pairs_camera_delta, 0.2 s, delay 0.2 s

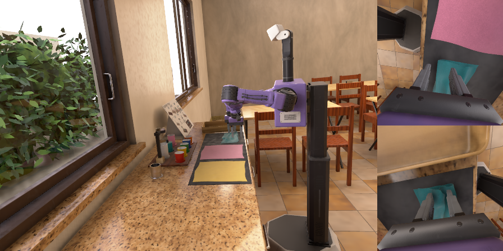R 326 42 1960, 11 97 23, 98 -6 -19, 33. L 326 65 1756, 10 97 23, -98 6 19, 46. Base. Camera 543, -10 -97 -23

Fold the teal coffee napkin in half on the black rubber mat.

R: position x=+0 y=+5 z=+1 rotation rx=+0.0 ry=+0.0 rz=+0.1 | L: position x=+0 y=+0 z=+0 rotation rx=-0.1 ry=+0.0 rz=+0.0
